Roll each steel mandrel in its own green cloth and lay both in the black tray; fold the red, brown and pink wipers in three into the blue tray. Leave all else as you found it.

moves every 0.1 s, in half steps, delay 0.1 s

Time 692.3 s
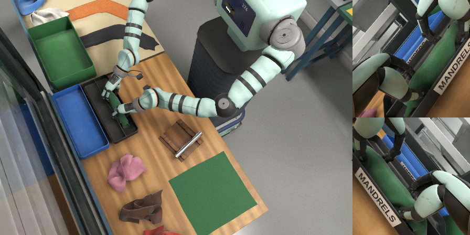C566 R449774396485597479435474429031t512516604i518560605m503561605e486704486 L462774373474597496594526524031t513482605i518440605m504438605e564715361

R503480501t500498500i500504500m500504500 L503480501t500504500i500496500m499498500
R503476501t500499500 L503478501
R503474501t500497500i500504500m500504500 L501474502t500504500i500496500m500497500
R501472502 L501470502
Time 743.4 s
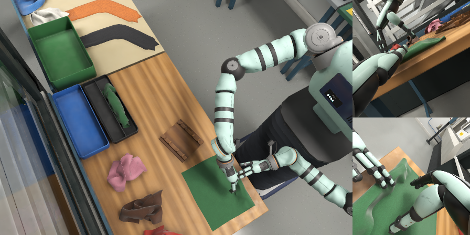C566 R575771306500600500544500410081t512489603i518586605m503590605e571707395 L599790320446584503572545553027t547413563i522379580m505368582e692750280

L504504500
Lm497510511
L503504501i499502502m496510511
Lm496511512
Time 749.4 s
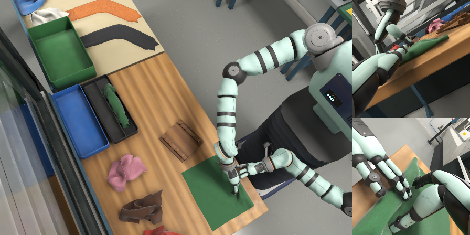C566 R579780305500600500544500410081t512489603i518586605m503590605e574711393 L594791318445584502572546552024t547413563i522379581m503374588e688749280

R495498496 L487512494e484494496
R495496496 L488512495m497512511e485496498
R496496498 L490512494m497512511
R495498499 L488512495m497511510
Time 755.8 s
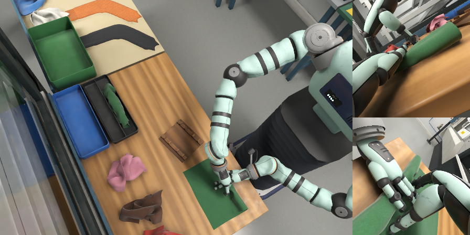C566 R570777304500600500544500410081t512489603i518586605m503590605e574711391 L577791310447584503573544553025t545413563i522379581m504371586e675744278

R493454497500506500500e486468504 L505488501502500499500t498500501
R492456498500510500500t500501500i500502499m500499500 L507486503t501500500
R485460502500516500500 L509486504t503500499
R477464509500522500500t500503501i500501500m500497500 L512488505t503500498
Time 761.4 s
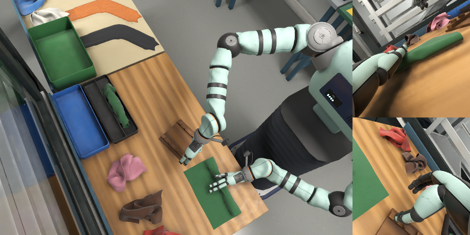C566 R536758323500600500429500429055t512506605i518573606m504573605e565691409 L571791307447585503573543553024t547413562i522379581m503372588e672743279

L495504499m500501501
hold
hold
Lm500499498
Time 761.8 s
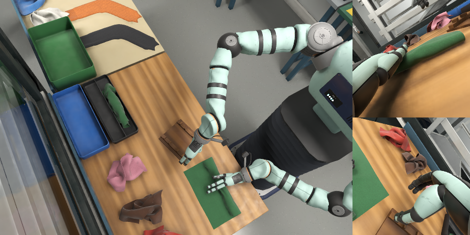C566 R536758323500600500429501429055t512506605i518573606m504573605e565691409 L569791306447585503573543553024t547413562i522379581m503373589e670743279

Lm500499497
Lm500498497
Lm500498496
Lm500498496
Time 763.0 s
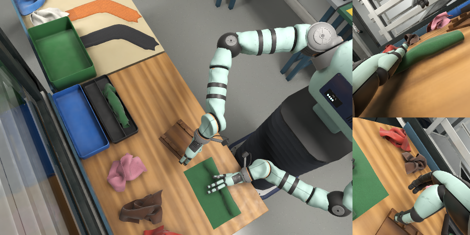C566 R536758323500600500429500429055t512506605i518573606m504573605e565691409 L570791307447585504573543553025t548413562i522379581m504370584e671743279

L503488501t499501502m500501501
L507482503t501500500
L515478505t500499499
L524480509t501500499
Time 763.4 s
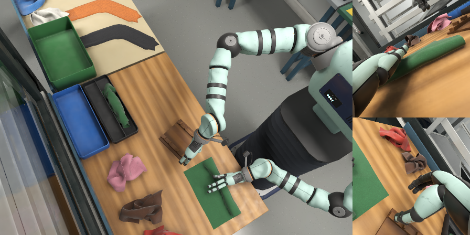C566 R536758323500600500429501429055t512506605i518573606m504573605e565690410 L570788307447585504573543554025t547413563i522379581m504371585e671743279

L530486512t499499499
L534490515
L535494516t498499500e523506496
L537496515
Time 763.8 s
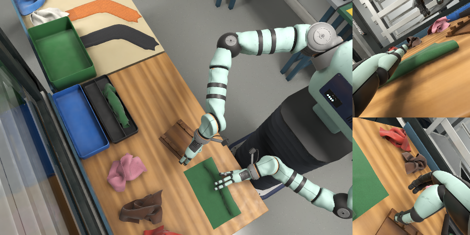C566 R536758323500600500429501429055t512506605i518573606m504573605e565690410 L577786310447585504573543554025t547412562i522379581m504371585e677745278

L531496514t501500500
L523500512
L516504507
L510508506t499500500
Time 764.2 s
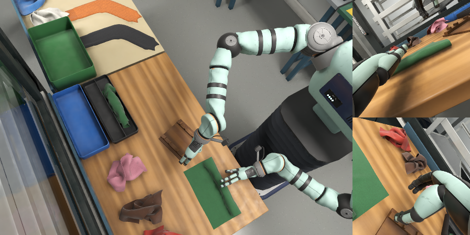C566 R536758323500600500429501429055t512506605i518573606m504573605e565691409 L583786312447585504573543554025t548413562i522379581m504371585e681746278

L507508503
Lt499500500
hold
hold
L500498500t499499500
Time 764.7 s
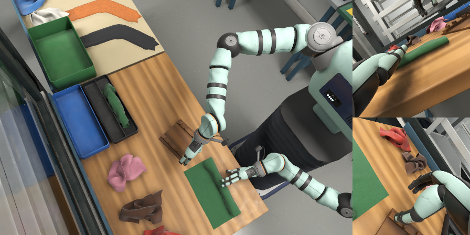C566 R536758323500600500429501429055t512506605i518573606m504573605e565691409 L584788313447585504573543554025t547413562i522379581m504371585e682747279

L500502500t500500501
L503504501t501500500
L503504501m500500501
L500504500
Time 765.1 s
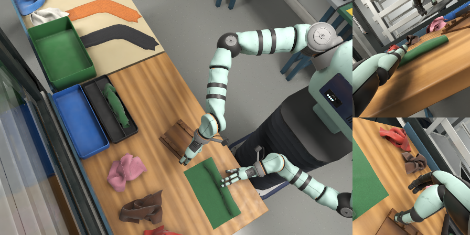C566 R536758323500600500429501429055t512506605i518573606m504573605e565691409 L584789313447585504573543553026t547413563i522379581m504370584e682747279

L496504498t501500500m499502503
L493504497m499504505
L490504494502500499500
L489504493
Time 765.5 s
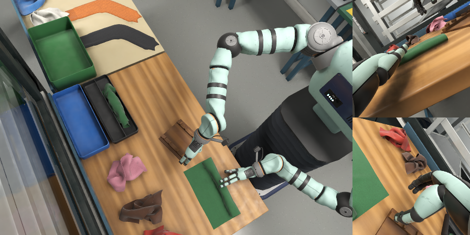C566 R536758323500600500429501429055t512506605i518573606m504573605e565691409 L582790312447584504573543553027t548413562i522379581m505368581e681747279

L486504492t499500500m498506507
L483506491i500501501
L483504491m498508509
L484504493
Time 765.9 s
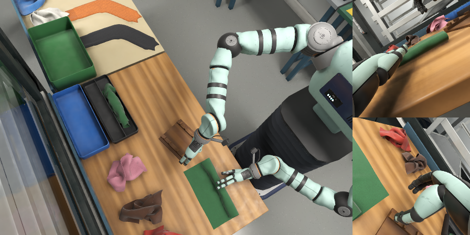C566 R536758323500600500429500429055t512506605i518573606m504573605e565691409 L578790310446584503572544553027t547413562i523379580m505368582e679746280

L484504493i500501502m497509509
L483506491i500501502m497509509
L483506491m497509509
L483504491i500501501
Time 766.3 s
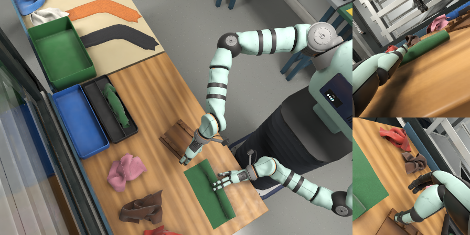C566 R536758323500600500429500429055t512506605i518573606m504573605e565691409 L575790309446584503572544553026t547413562i523378580m504371584e676745280

L484506493i500501500m497508508
L484506493m497507508
L486506492m497506507
L485506490
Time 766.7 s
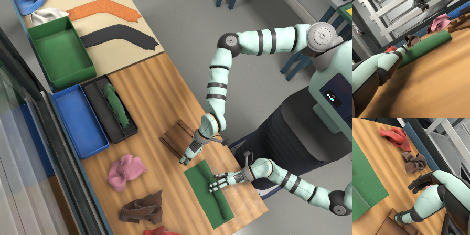C566 R536758323500600500429500429055t512506605i518573606m504573605e565691409 L571790307446584503572544553024t547413562i522379581m504373587e673744280

L483506491i500500499m498505505
L483506491i500500499m498504505
L485504490i500500498m498503504
L485504490i500500498
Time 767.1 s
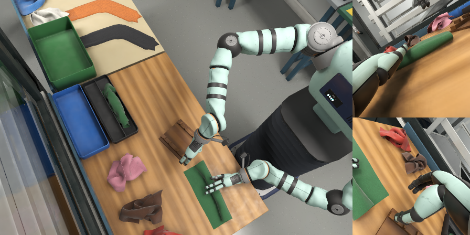C566 R536758323500600500429500429055t512506605i518573606m504573605e565691409 L567790305446584503572544553024t547413562i522380583m503372587e670743281

L483506491i500499496m498505505
L483506491i500498497m498504504
L483504491m499504504
L485502490i500499500m499502502
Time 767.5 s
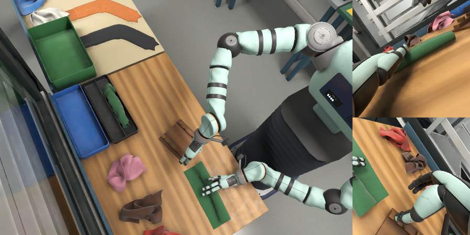C566 R536758323500600500429500429055t512506605i518573606m504573605e565691409 L563790304447585503573543553024t547413562i522380581m503373588e667742281

L488502491
L489504493m500501501
L492502495m500501500
L495502496m500500499
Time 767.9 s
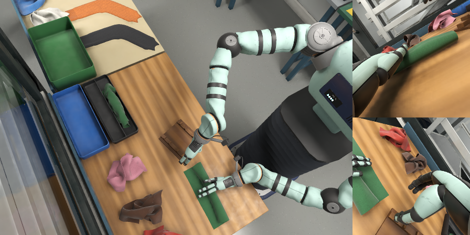C566 R536758323500600500429500429055t512506605i518573606m504573605e565691409 L560791302447585504573543553024t547413562i522379581m503373588e664740282

hold
Lm500499500
hold
Lm500499500
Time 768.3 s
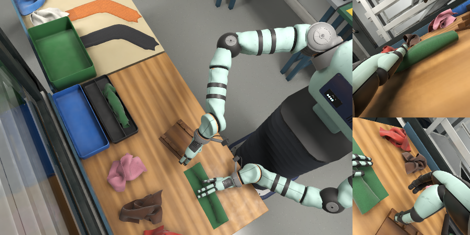C566 R536758323500600500429501429055t512506605i518573606m504573605e565691409 L559791302447585504573543553025t547413562i522379581m503372586e663740282

L503494501500500500500
L503490501m500501501
L505486501
L508480502m500500499
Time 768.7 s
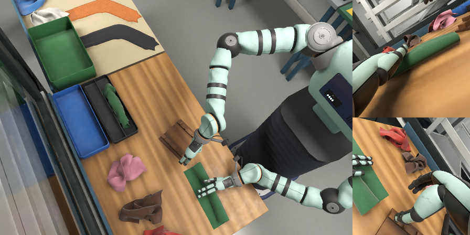C566 R536758323500600500429501429055t512506605i518573606m504573605e565691409 L559790302447585504573543553025t547413562i522379581m503372587e663740282

L517478506
L529480510
L538484513
L540490513
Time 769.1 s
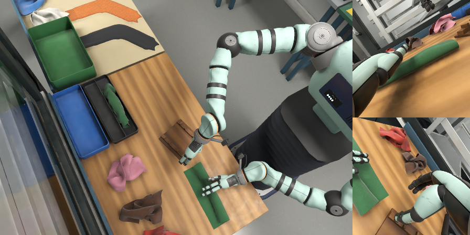C566 R536758323500600500429501429055t512506605i518573606m504573605e565690410 L564786304447585504573543553025t547413562i522379581m503372586e667741280

L536496514e525508495
L529500513e516506495
L520504509
L511508503
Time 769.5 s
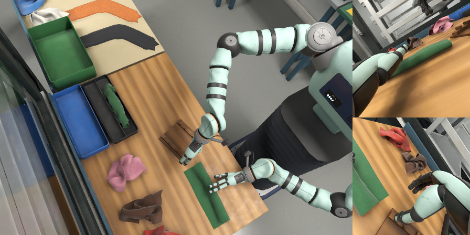C566 R536758323500600500429501429055t512506605i518573606m504573605e565691410 L571786306447585504573543553025t547413562i522379581m503371586e673744279

L505508501
hold
hold
hold
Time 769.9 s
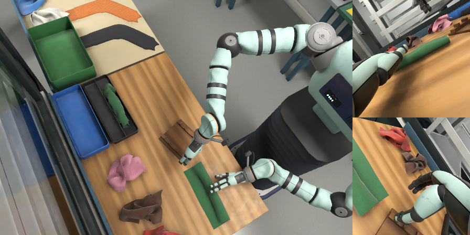C566 R536758323500600500429501429055t512506605i518573606m504573605e565691410 L571787306447585504573543553025t547413562i522379581m503371586e674744279

hold
L501500502
L501502502
L502504499
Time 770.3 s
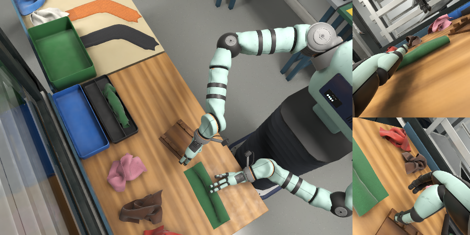C566 R536758323500600500429501429055t512506605i518573606m504573605e565691410 L571788307447585504573543553025t547413562i522379581m503371586e674745279

L502504499
L499504498
L496506498
L491508496
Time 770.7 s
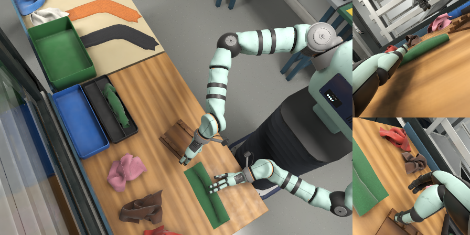C566 R536758323500600500429501429055t512506605i518573606m504573605e565691410 L571789306447585504573543553026t547413562i522379581m504370584e674745280

L488508495m500501502
L485506495m500502504
L484504493
L483504491502500499500i500502501m499506507
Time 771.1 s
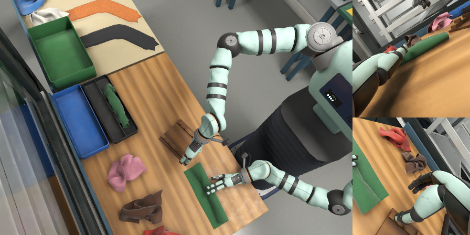C566 R536758323500600500429500429055t512506605i518573606m504573605e565691409 L568790305446584503572544553028t547413562i523378580m505367580e671744281

L482506492i500502501m499505506
L482508492i500502500m498505506
L483508491m498505506
L482506492
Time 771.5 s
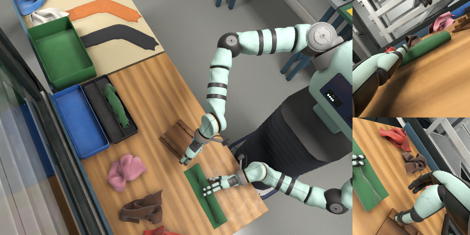C566 R536758323500600500429500429055t512506605i518573606m504573605e565691409 L564790303446584503572545553026t547413562i523380582m505368582e668743282

L482506492i500499500
L480508491i500499500m497506507
L480508491m497507507
L483508491
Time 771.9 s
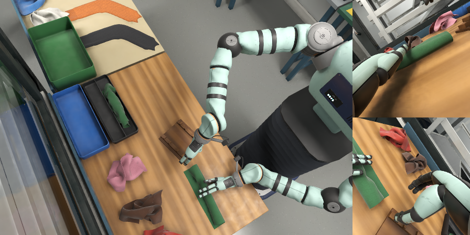C566 R536758323500600500429500429055t512506605i518573606m504573605e565691409 L559790301446584502572545553026t547413562i523380581m505369584e665741282

L483508491m497507506
L483506491m497507506
L483506491m497505504
L482506490m498504502
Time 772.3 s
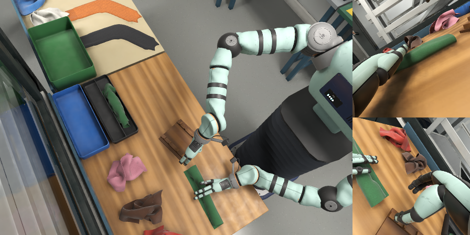C566 R536758323500600500429500429055t512506605i518573606m504573605e565691409 L555790299446584503572544553024t547413562i523380581m503373588e661739283

L483506491m498502500
L483504491m498501498
L482500490m499500497
L485498490m500501499
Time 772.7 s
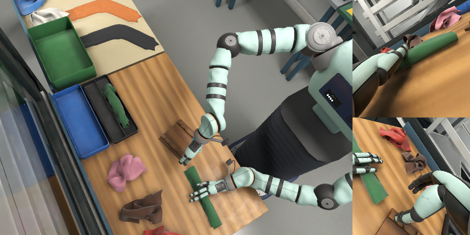C566 R536758323500600500429501429055t512506605i518573606m504573605e565691409 L551791297447585504573543553023t547413562i523380581m502375588e657737285

L485500490m501500500
L485500490t499500501m501498500
L486500492m501498500
L490502494m501499501
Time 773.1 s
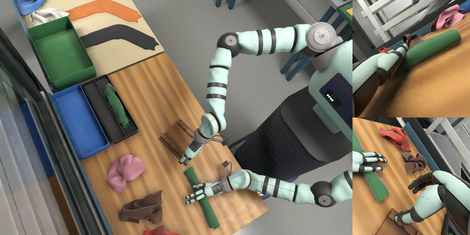C566 R536758323500600500429500429055t512506605i518573606m504573605e565691410 L547791296447585504573543553024t548413562i523380581m503374587e653735287

L494504494t498500501
Lm501499500
Lt497500502m501498498
hold
Lt497500502
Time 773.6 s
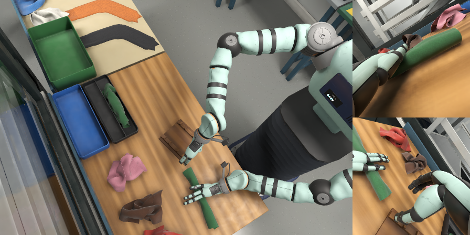C566 R536758323500600500429500429055t512506605i518573606m504573605e565691409 L546791295447585504573543553025t548413561i523380581m504371586e651734288

L502502499m500499499
L502496499
L503488498t496500503
L504476500t497500502m499501501
L507464500t499500501
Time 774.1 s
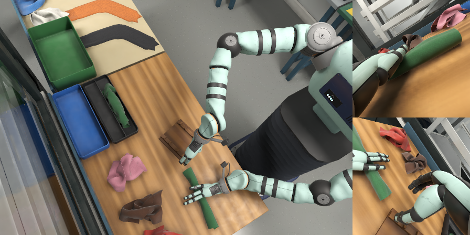C566 R536758323500600500429501429055t512506605i518573606m504573605e565691409 L546790295447585504573543553025t546413563i523380581m504370584e652734287

L513458502499502498500t502500499
L519458496500502496500
L523460488499506491500
L526462482499510487500e512476446
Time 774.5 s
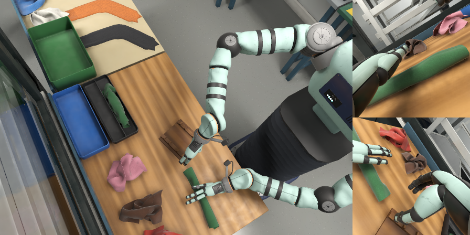C566 R536758323500600500429500429055t512506605i518573606m504573605e565690410 L548782294449586504574542553025t546413563i523380581m503371585e655734281

L529462478500512484500t500500499e509468441
L530464475499512482500e507464442
L524464474499512482500
R503496498 L520462474499514482500
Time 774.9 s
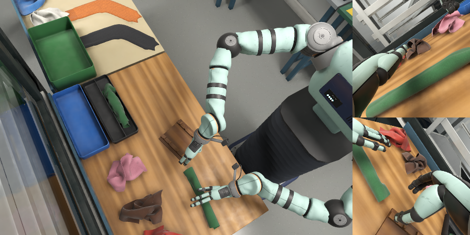C566 R536758323500600500429501429055t512506605i518573606m504573605e565691410 L554775290459591507582534546025t546413563i523380581m503371585e659729269

R506500490498500501500 L515462475499516482500
R509502483496502500500 L512464474497516483500
R509502480 L509468476497514483500
R510502478496500500500 L507472480498512485500
